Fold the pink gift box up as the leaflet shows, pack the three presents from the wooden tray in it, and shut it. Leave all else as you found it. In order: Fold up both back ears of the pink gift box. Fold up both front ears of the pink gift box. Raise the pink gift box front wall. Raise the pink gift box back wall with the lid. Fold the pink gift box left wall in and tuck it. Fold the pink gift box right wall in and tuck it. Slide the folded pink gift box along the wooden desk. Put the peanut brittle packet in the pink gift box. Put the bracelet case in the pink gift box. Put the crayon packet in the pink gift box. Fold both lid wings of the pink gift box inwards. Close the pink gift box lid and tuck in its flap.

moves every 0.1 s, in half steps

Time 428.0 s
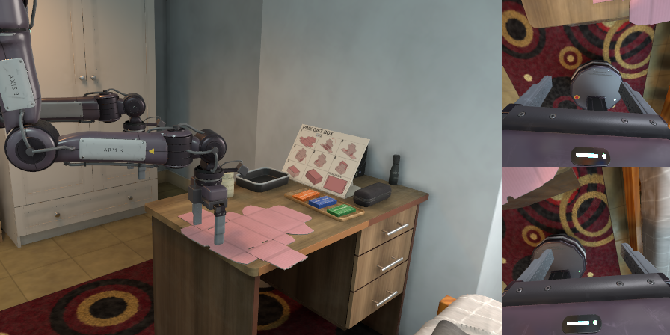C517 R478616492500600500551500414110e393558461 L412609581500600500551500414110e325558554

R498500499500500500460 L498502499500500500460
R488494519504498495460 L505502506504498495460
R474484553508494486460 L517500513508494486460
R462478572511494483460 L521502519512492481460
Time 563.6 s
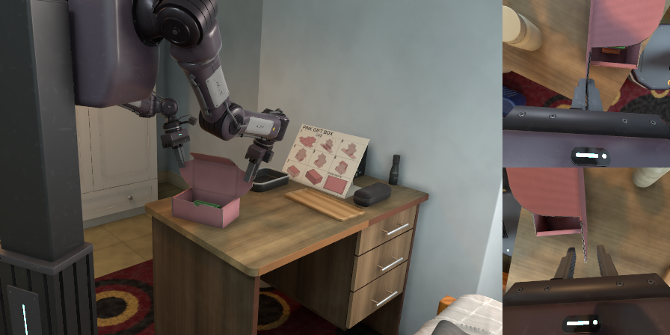C517 R503616601471595511541502591034e483550516 L443616628527595487458500409002e385538565

R499500498500500500466
R499500498
hold
hold
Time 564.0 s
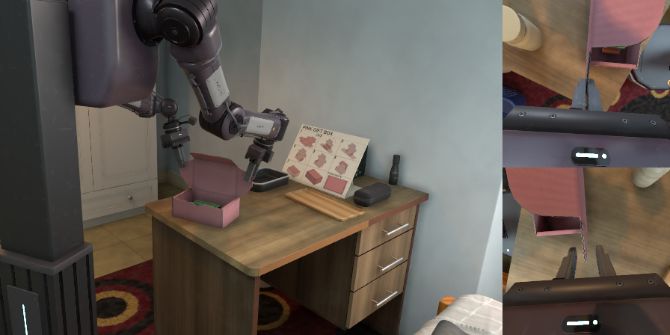C517 R503616601471595511541502591023e483550516 L443617628528595487458500409002e385538565

hold
hold
hold
hold
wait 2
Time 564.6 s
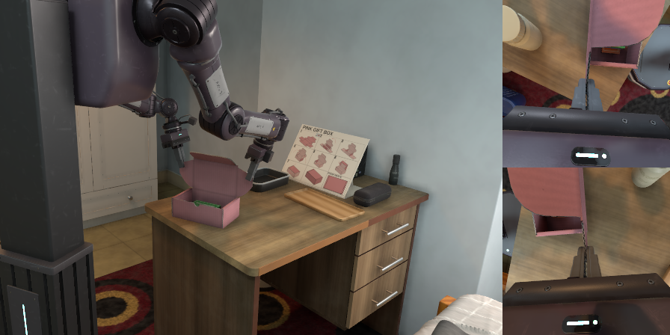C517 R503616601471595511541502591002e483550516 L443617628527595487458499409002e385538565

R496500493500516500500 L498498494501492497500
R492500488500532500500 L495498491499484498500
R489500485500536500500 L494500489497482499500
R489500485500536500500 L494500489499480498500
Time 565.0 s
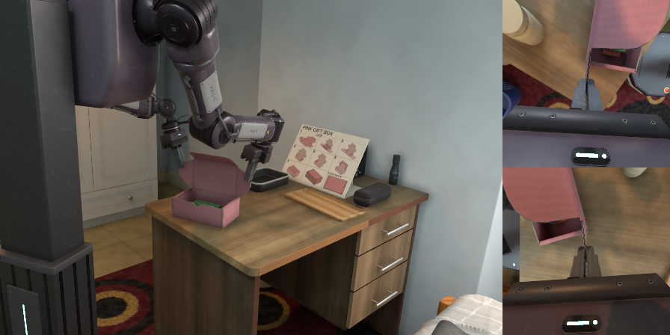C517 R501616599475595517560501580002e478555511 L442616627529595490469499405002e384542562

R489502487500536500500 L496500487499474498500
R487502487500536500500 L497500484500468500500
R487502487502534499500 L497500484500464500500
R485502488502534499500 L496500482502464499500
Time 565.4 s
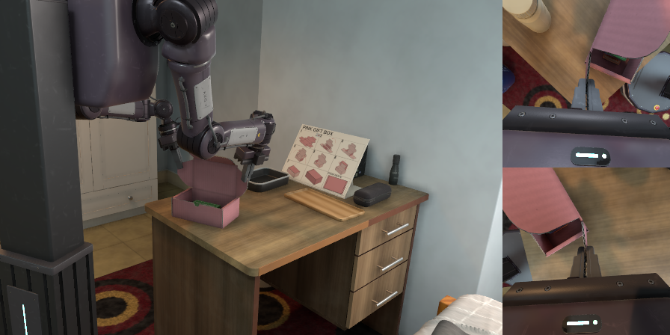C517 R499616596481595524579500561002e471560504 L442616624530595498493500400002e382551553

R486502490502534499500 L498500482502464499500
R486502490504536499500 L501502483501464497500
R486504490504536499500 L502502482501464497500
R484504491504534501500 L502502482503466497500
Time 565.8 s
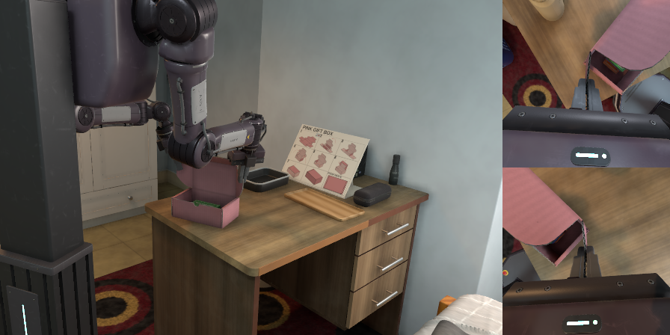C517 R496616594489595530593499537002e467563496 L442616620531595508521502402002e380558543

R484504491504534501500 L502502482503466497500
R483504493504534499500 L502502482503464497500
R483504493506534500500 L503502484503464497500
R483504493506534500500 L506502485503466497500
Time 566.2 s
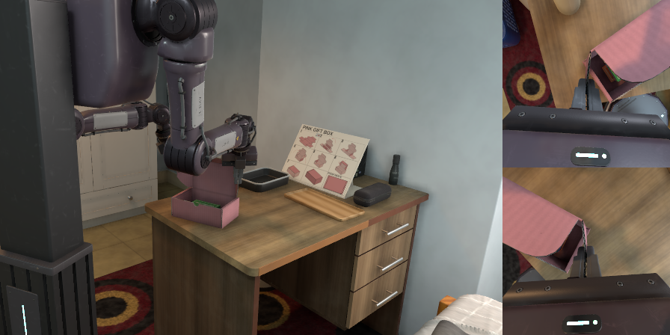C517 R493617593499594535599497510002e466566488 L442617617529594519546504411002e375562534

R484506495506534500500 L505504484503466497500
R484506497508534499500 L507504483503466495500
R484504497508534499500 L507504483503466495500
R482504498508534499500 L507504483503466495500
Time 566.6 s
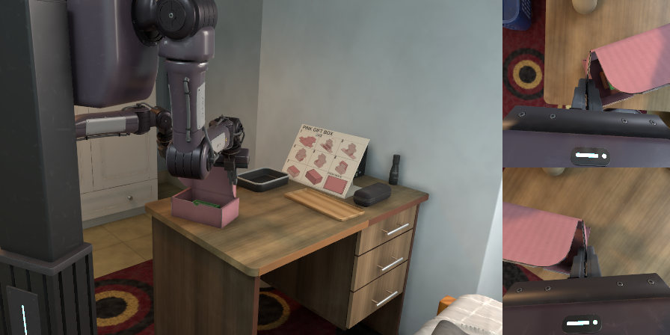C517 R490617592509592539599497483002e468567482 L444617614526592530569504427002e370564530

R483506499509534501500 L508504485503466495500
R483506499511534501500e499500498 L508504487503466495500
R485506499511534501500e498500501 L510504486502466493500
R485508499513530500500 L510504486502466493500
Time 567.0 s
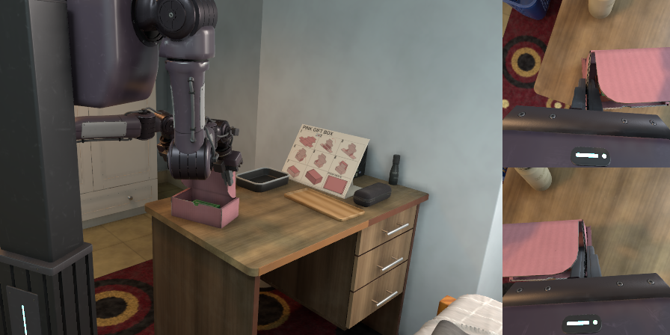C517 R486618592519589541590501457002e469567480 L446618611521590539586503449002e367565529

R487516494521518495500 L511504488504466492500
R489524485530506488500 L509506489506468492500
R491530480533500485500 L503512484515480489500
R491534480533498485500 L496518482525494485500
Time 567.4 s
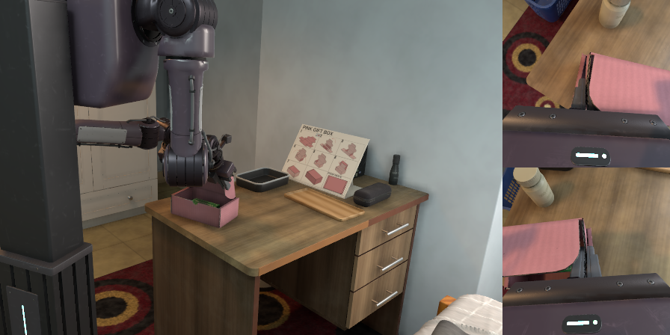C517 R484621590529575560588504453002e468568471 L447620608519583552594499466002e365565529

R492536482531498485500 L492522482531502485500
R492534484527498487500 L492524484531502485500
R494526489514500491500 L495526485531500485500
L495524485529500486500
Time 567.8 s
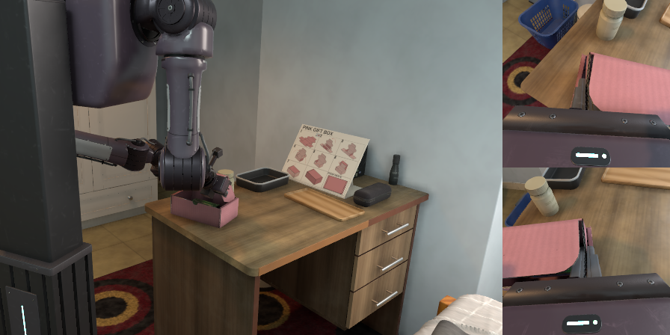C517 R483626587535560572589504454002e467567463 L445625605528566570594497465002e356566525

L498516488518500492500
hold
hold
L502502499502502499512
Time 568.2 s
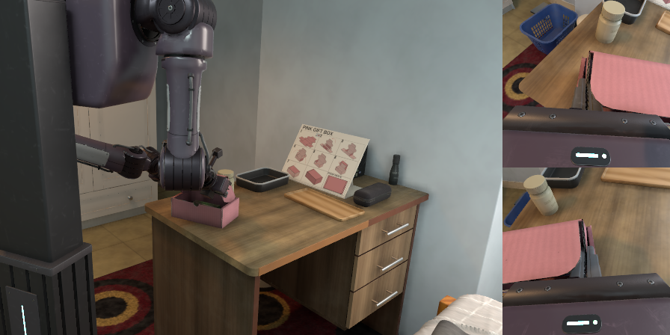C517 R483626588535560572589504454002e467567463 L445626605530561573594496465002e356566524

hold
hold
hold
hold
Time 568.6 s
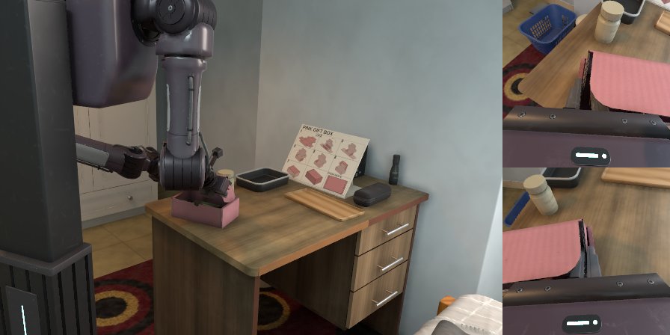C517 R483626588535560572589504454002e467567463 L445626605530561573593496464014e356566524

hold
L498498494
L492482477
L482470466498500501500
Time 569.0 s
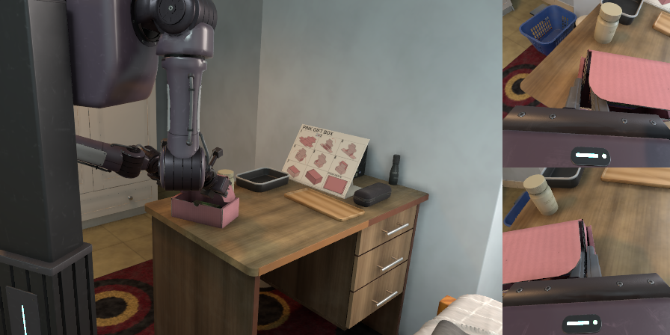C517 R483626588535560572589504454002e467567463 L444624601530561573593497464014e354566523

L461480484489504493500
L445494512478510486500
L444498536474514486500
L456496546474514486540
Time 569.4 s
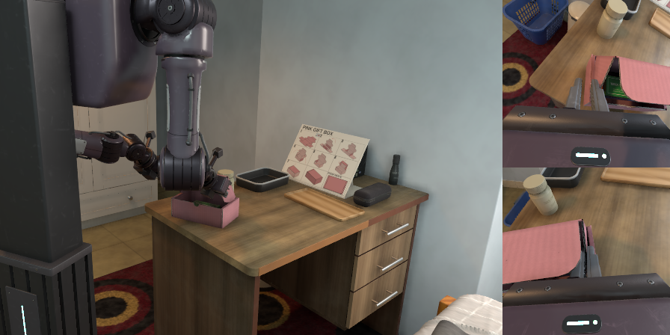C517 R483626587535560572588504453002e467567464 L434621605541568561590483459014e340564521

L482496554472514486540
L507492563471514484540
L522490564471514484540e544494568
L532492557471514484540e554488579
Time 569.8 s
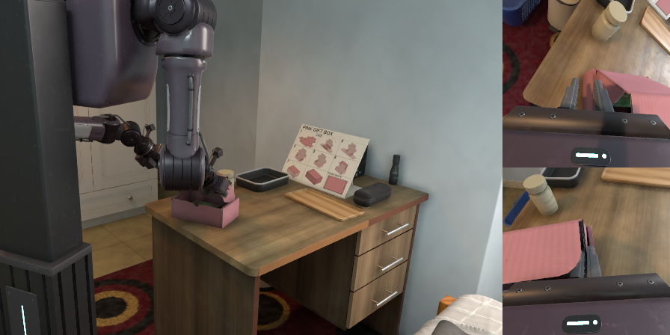C517 R483626587535560572588504454002e467567463 L436619619554573541582464456031e344562531

L548492535471514484538
L566498509471514484500
L570514489474514486500
L562528477474514486500
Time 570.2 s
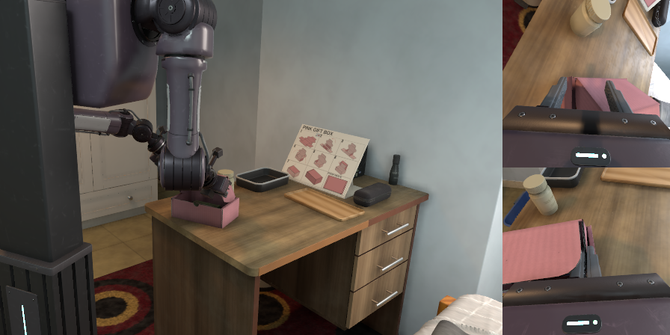C517 R483626587535560572588504454002e467567463 L449621620566572519572445457062e358559544

L542532475472514486500
L525528481474512486500
L513526489484508491500
L509526495
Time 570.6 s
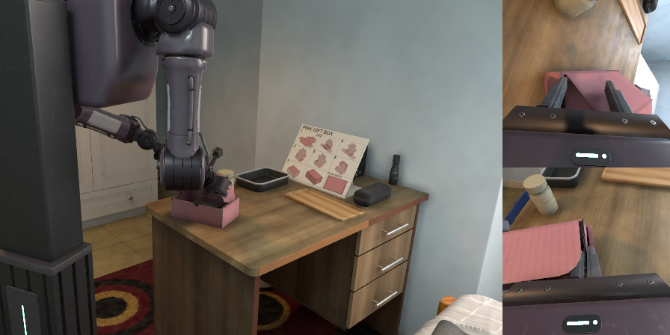C517 R483626587535560572588504454002e467567463 L455627617573568503564433461062e369553554

L504524499
R500504500498498501512 L501522497
R500504500 L499522498
L499522498
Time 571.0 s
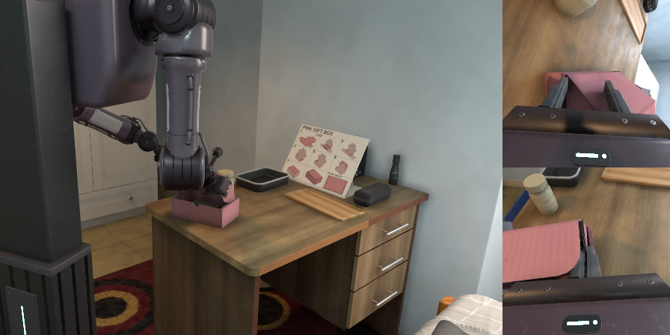C517 R483626587535561571589504454002e467567464 L455628617573568503563433461059e371551556

R500506500501500502500
hold
hold
R500498500
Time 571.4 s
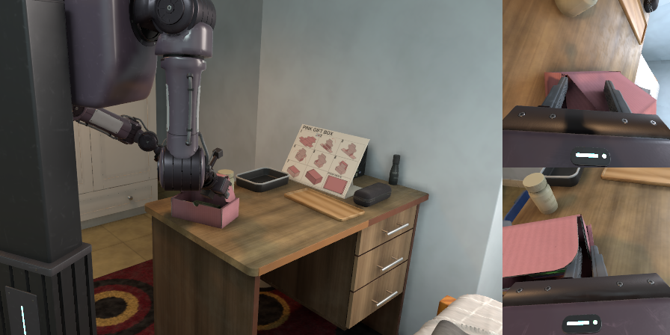C517 R483626587534561572589504454014e467567464 L455628617573568503564433461059e372551556

R492482482
R480466460500500500486
R464462438496498501500
R452462432492496501500e495486441
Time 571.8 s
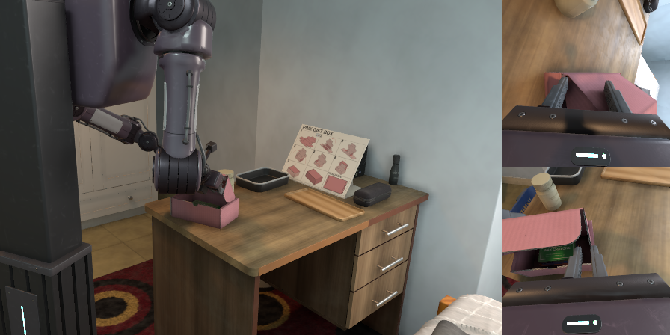C517 R478620579533562571589504455014e466566455 L455628618573568503564433461059e372551556

R443452462492496501500e487492473
R439444500492498501500 L500522494501500504500
R436452534490498501500 L502524493504500513500
R436470555490496501500 L504528492510500522500
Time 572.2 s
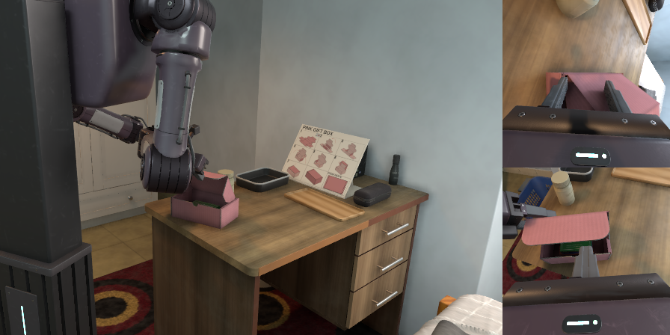C517 R463608579531567567590502457000e461566455 L456628617569572505568438460060e371552555

R441500568492496501500 L504528492510500522500
R450524570492496501500e477504588 L504526492508500518500
R471520546e494502559 L502524493504502511500
R492508515e501500521 L502522493502502506500
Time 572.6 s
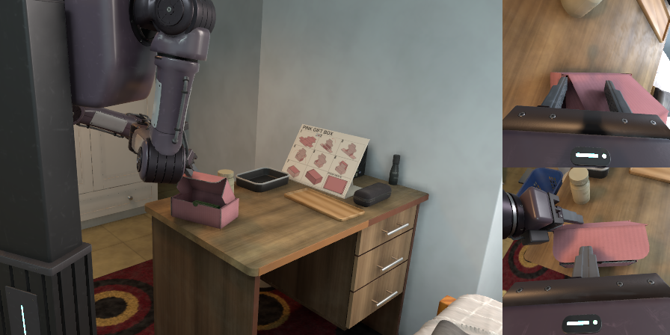C517 R454610590529571565591500459000e455567472 L456629617561579509574447457060e371554553

L500522494
hold
hold
hold
R504504499
